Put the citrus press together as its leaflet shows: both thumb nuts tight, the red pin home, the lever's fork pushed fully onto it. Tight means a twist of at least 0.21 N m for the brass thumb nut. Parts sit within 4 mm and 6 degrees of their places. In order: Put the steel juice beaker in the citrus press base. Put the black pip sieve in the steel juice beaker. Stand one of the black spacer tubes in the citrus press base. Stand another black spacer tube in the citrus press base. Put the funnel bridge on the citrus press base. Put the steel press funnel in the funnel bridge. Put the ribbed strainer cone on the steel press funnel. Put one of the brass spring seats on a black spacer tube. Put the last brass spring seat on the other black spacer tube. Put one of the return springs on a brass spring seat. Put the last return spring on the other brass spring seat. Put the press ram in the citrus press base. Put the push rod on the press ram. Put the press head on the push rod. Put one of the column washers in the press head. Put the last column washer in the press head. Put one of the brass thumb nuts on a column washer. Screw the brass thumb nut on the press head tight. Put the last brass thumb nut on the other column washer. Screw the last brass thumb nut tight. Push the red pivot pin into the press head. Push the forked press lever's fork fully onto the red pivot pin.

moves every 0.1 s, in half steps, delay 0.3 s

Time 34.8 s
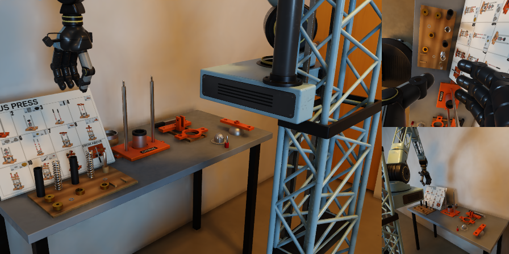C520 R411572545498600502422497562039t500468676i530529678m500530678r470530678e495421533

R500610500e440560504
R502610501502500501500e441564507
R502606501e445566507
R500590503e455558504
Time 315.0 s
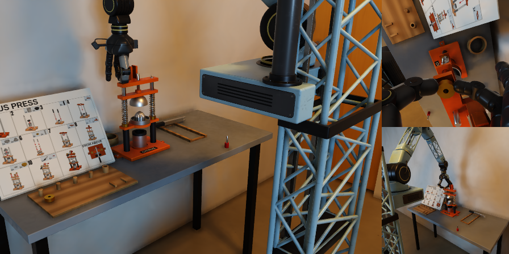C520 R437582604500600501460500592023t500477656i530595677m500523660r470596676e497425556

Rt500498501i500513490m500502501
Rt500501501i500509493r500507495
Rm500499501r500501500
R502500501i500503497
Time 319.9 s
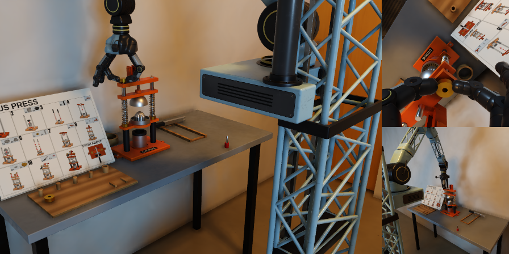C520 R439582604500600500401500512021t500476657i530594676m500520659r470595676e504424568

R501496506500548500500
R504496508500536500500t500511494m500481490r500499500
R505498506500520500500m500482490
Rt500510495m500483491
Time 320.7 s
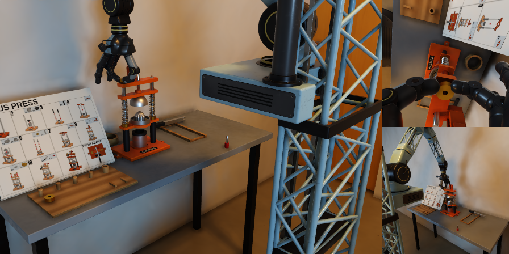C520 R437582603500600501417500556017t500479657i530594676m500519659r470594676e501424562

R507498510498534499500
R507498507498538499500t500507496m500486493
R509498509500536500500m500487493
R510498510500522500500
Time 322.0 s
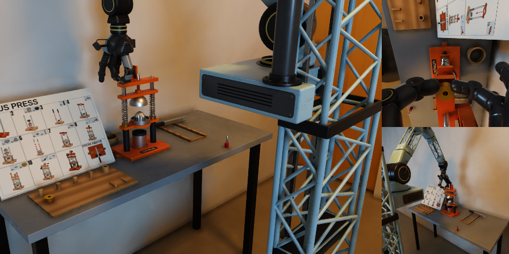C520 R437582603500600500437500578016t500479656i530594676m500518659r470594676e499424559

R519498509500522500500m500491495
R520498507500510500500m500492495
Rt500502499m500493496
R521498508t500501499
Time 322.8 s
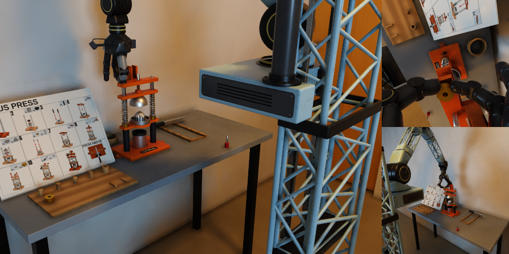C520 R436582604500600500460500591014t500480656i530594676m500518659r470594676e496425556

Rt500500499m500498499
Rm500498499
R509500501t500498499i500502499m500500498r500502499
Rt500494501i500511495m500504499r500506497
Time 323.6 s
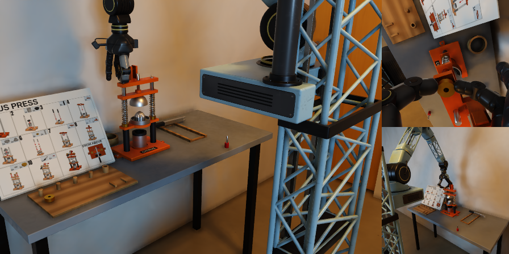C520 R438582604500600500461500592025t500476657i530597675m500524660r470596675e497425556

Ri500510493r500507494
Ri500507495
Rt500501500
hold
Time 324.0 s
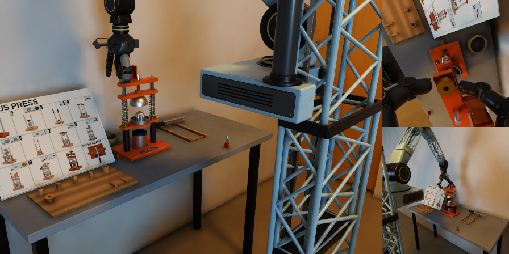C520 R438582605500600500461500592041t500467658i530618662m500531660r470619661e497425557

hold
Ri500502498
hold
R502502501
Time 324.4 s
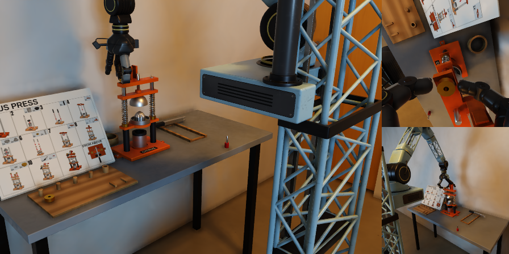C520 R438582605500600500461500592039t500468658i530623659m500530660r470624657e497425557

hold
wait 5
R500498500500482500500
R502498501500462500500
R504500505500446500500
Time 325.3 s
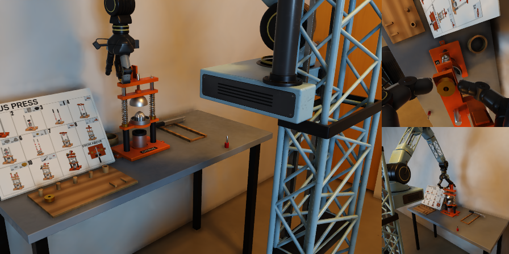C520 R438582605500600500461500592039t500468658i530623659m500530660r470624657e497425557

R504500505500438500500
R500500503502434501500
R500500500502432501500
R501500498500434500500
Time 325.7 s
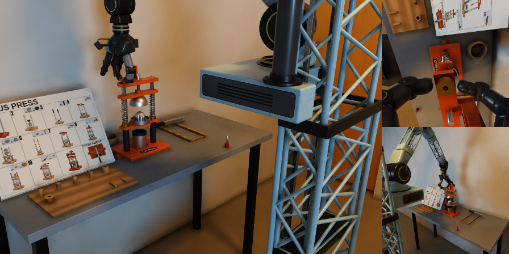C520 R439582605500600500439500580039t500468658i530623659m500530660r470624657e499424560

R502500501500438500500
R500500500500448500500
R500500500500462500500
R500500500500482500500
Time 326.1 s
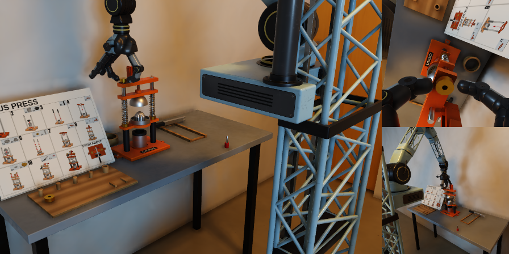C520 R439582605500600500408500540039t500468658i530623659m500530660r470624657e503424565

hold
R500500500500500500500
hold
Rt500502500i500502498m500498500
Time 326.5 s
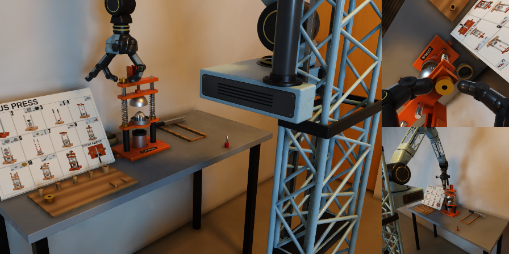C520 R438582605500600500401500512039t500468658i530623659m500530660r470624657e505424569

R502500501t500505500m500494500
Rt500509500m500491500
R502500501t500511500m500489500
Rt500501499i500502498m500497498
Rt500504497i500499500m500491494r500496504
Rt500509493i500496503m500482488r500494505
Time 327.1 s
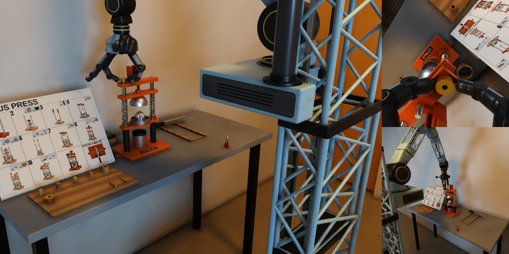C520 R439582605500600500401500512030t500472658i530622659m500525660r470624657e505424569

Rt500513493i500494505m500477487r500492506
Ri500494504m500479488r500492506
Rt500514493i500495503m500477488r500492506
Ri500496503r500492505
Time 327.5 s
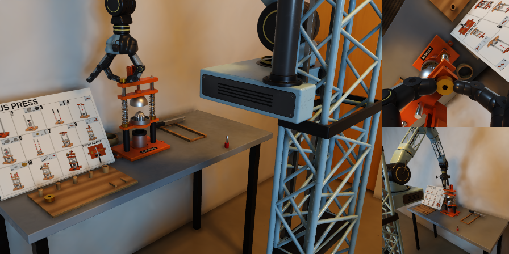C520 R439582605500600500401500512023t500475657i530617663m500521659r470621660e505424569

Ri500492505r500492505
Rr500492505
Ri500497502r500492505
Ri500497502r500492505
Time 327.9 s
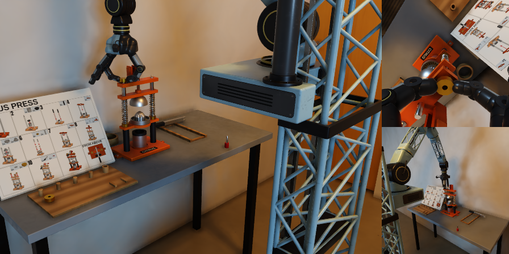C520 R439582605500600500401500512021t500476657i530610668m500520659r470611667e505424569

Rr500491504
Rt500514493i500499501r500493503
hold
Ri500502499r500498501
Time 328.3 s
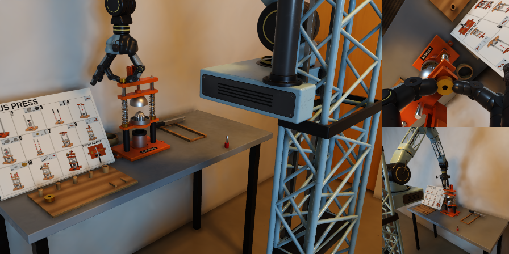C520 R439582605500600500401500512021t500476657i530605672m500520659r470602673e505424569

Ri500503498
hold
R502496501500508500500
R502496501500524500500
R502498501500542500500
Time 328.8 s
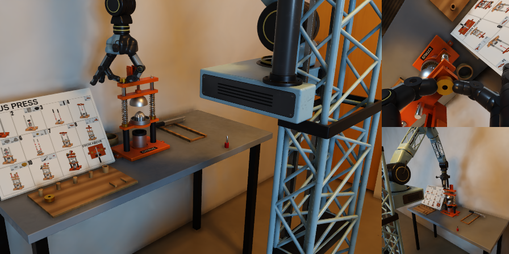C520 R439582605500600500401500512021t500476657i530606672m500520659r470595676e505424569

R502498501498554499500
R500498500498552499500
R500498500500544500500
R500498500500530500500
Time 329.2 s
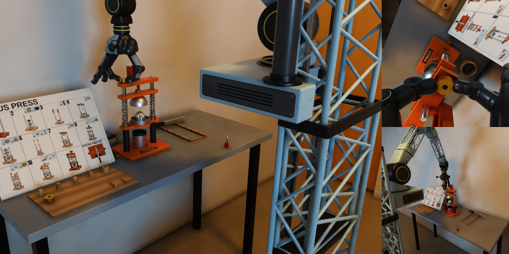C520 R439582606500600500405500533022t500476657i530605672m500521659r470594676e504424567

R500498500500514500500
hold
hold
R502498501500520500500
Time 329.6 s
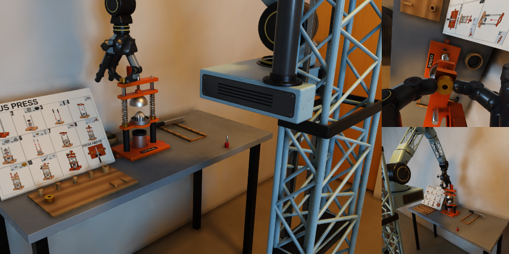C520 R439582606500600500417500556022t500476657i530605672m500521659r470594676e502424564

R502498501500538500500
R502498501500542500500
R501498498500536500500
R496498495500522500500
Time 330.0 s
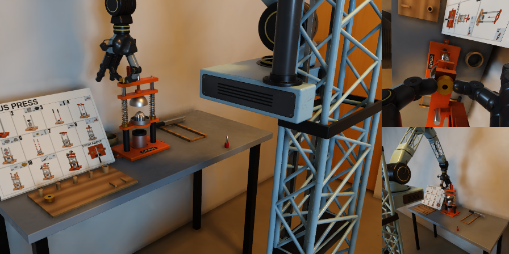C520 R439582606500600500422500563022t500476657i530605672m500521659r470594676e501424564

hold
hold
R495498494500518500500m500479489
R495498494500534500500
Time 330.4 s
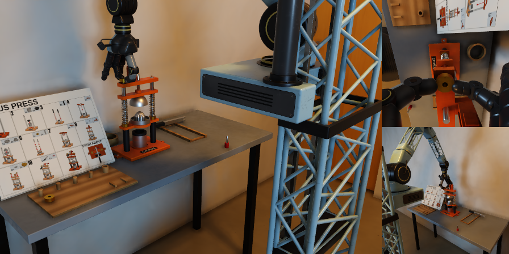C520 R440582606500600500437500577021t500476657i530605672m500520659r470594676e500424561

R495498494498538499500
R494498495498534499500e484504478
R492498494500522500500e487504481
hold
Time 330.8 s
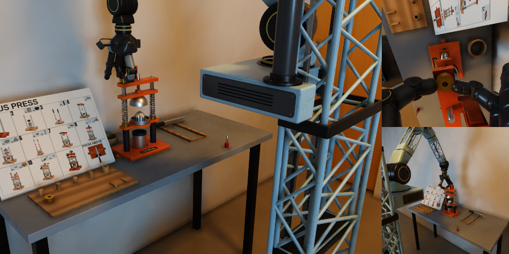C520 R440582606499600500449500586021t500476657i530605672m500520659r470594676e499424560

R495500496
hold
Rt500511495m500484493r500498501
Rt500504498i500501500m500494498r500499500
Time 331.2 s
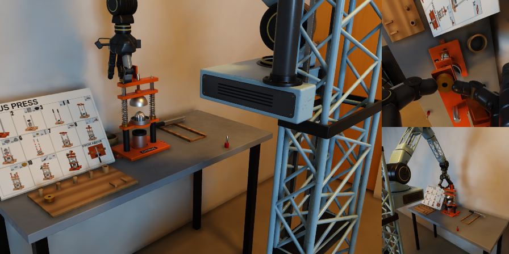C520 R440582606499600500460500592021t500476657i530605672m500520659r470597675e498424557

Rt500499500m500499500r500499500
R495500496m500500499r500500501
Rt500499500i500500501m500500499r500500501
Ri500498501m500500499
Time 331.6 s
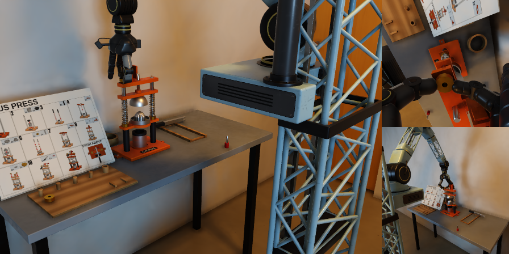C520 R440582606499600500460500592023t500475658i530605672m500520660r470597675e498424557

Rt500497500i500500501m500503500r500500499
Rt500493500i500507495m500508500r500509495
Rt500492500i500511492m500509501r500514492
Rt500496500i500513490m500506500r500519488
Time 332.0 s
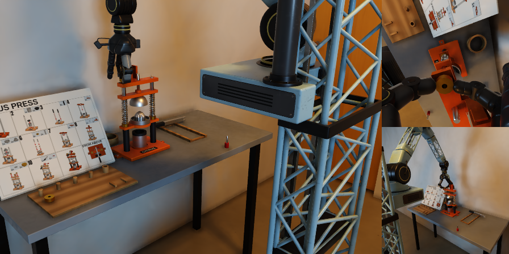C520 R439582606499600500461500592026t500473658i530604673m500522659r470598675e498424557

Rt500499500i500511492m500502500r500516489
Rt500501500i500516487r500513490
hold
Ri500510492
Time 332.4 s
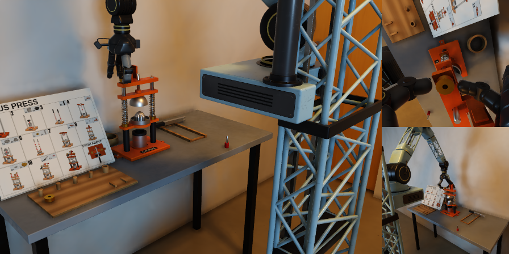C520 R439582606499600500461500592040t500467658i530610669m500530660r470614665e497425557

Rr500502498
hold
hold
hold
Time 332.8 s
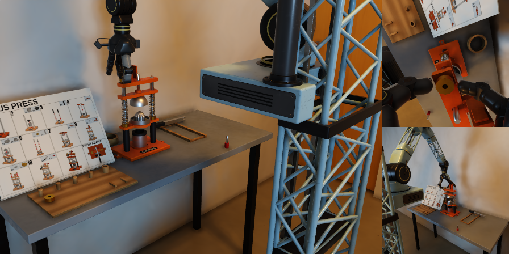C520 R439582606499600500461500592039t500468658i530623659m500530660r470623658e497425557

hold
R500502500
hold
hold
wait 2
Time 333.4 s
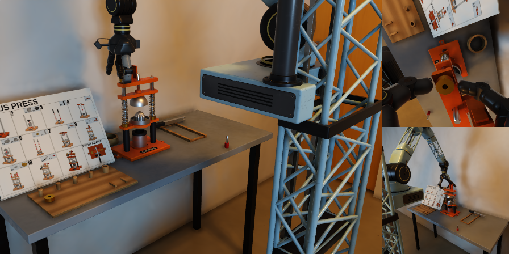C520 R439582606499600500461500592039t500468658i530624657m500530660r470624657e497425557

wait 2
R500474500
R497452493500498500500
R486460468500490500500
R473486438501478498500
R461508417501470498500
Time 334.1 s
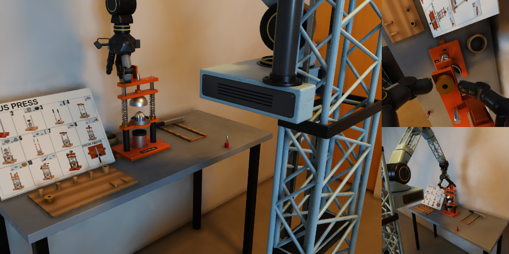C520 R439580606499600500461500592039t500468658i530624657m500530660r470624657e498424556

R456516407500468500500
R457520402500466500500
R457520402500466500500
R456520401498466499500
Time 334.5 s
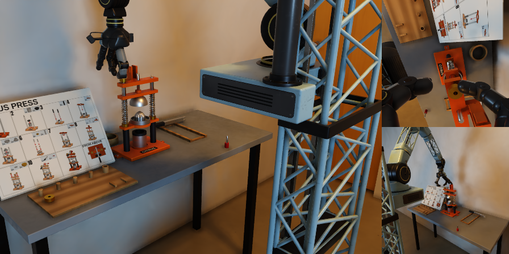C520 R434576594500600501448499585039t500468658i530625657m500530660r470624657e500421550

R456520404500466500500
R456520404500468500500
R456520401499466502500
R456520404499466502500
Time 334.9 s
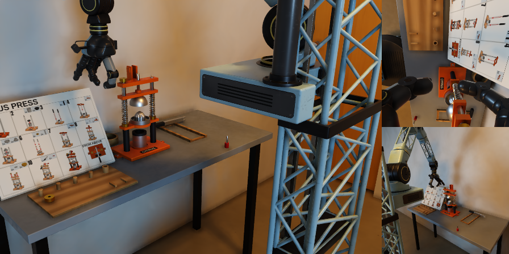C520 R424580573500600500428500570039t500468658i530625657m500530660r470624657e494423544

R458522405500466500500
R456526404500468500500
R456530404499468502500
R459536406499468502500
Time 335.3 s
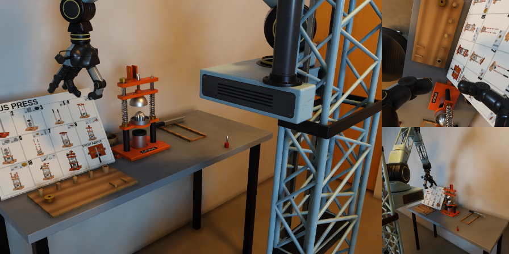C520 R414585553500600500413500549039t500468658i530625657m500530660r470624657e488427537

R460542409499468502500
R459550413499470502500
R463560419500472500500
R470572432500476500500
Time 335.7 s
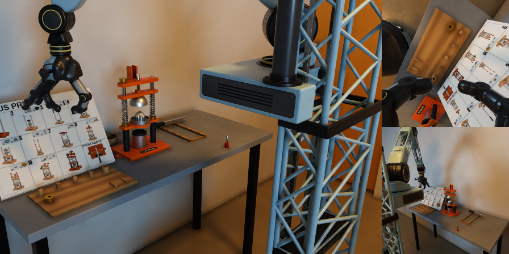C520 R405591532500600500404500526039t500468658i530625657m500530660r470624657e480434530

R476586445499480502500
R485598467499488502500
R493604485
R500606497
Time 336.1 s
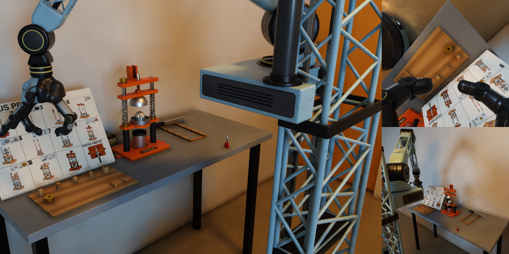C520 R397604515501600500400501506039t500468658i530625657m500530660r470624657e470445523

R502604501500500503500
R500588503
R500566503
R500536503
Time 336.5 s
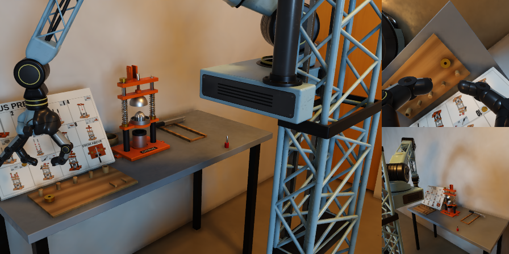C520 R395626510501600500400501500039t500468658i530625657m500530660r470624657e459461520

hold
hold
R502498501499500502500
hold
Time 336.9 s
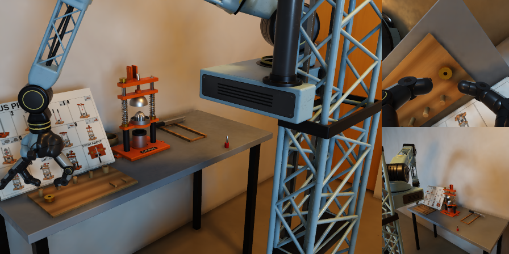C520 R395641510501600500400501500039t500468658i530624657m500530660r470624657e454472519

hold
R500524503
R501548506
R501556506
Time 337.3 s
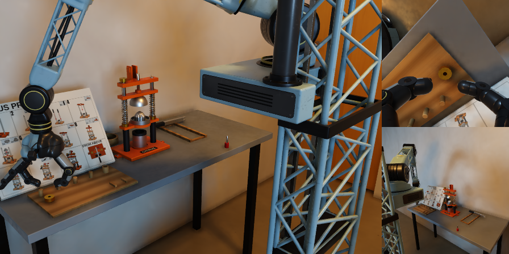C520 R395641510500600500400500500039t500468658i530625657m500530660r470624657e454472519

R500544503
R503532500
R500522500
R500512500
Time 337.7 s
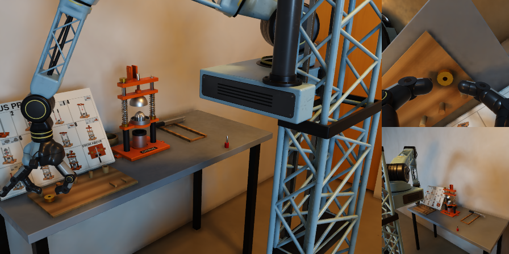C520 R394649511500600500400500500039t500468658i530625657m500530660r470624657e451478520

hold
hold
hold
Rt500502500m500499500
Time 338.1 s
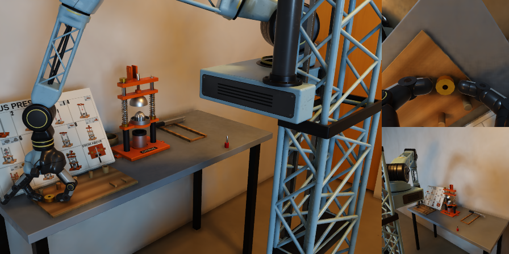C520 R395654511500600500400500500039t500468658i530625657m500530660r470624657e449483519

Rt500505500m500495500
Rt500509500m500492500
Rt500511500m500489500
Rt500499500i500499500m500499500r500500501
Rt500499499i500496503m500498498r500495504
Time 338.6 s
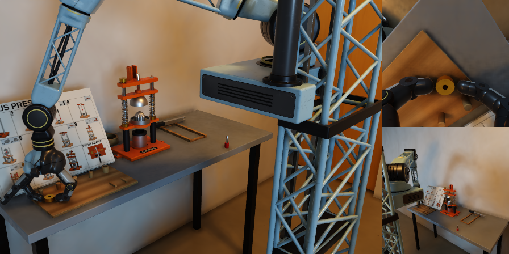C520 R395654511500600500400500500034t500470658i530625657m500528660r470624657e449483519

Rt500499498i500493506m500497497r500493506
Rt500503498i500492506m500494497r500492506
Ri500492506m500495499r500492506
Rt500504499i500492506r500492506
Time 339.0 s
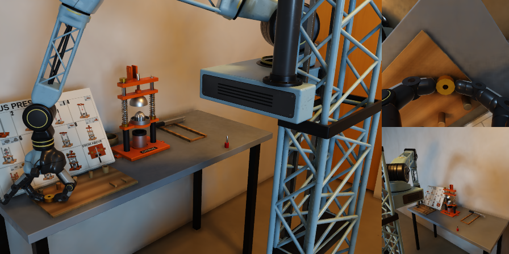C520 R395654511500600500400500500028t500473658i530622659m500524659r470622659e449483519

Ri500492505r500492505
Ri500492505r500492505
R500486500i500492505m500495498r500492505
R500472500t500504499i500492505r500492505
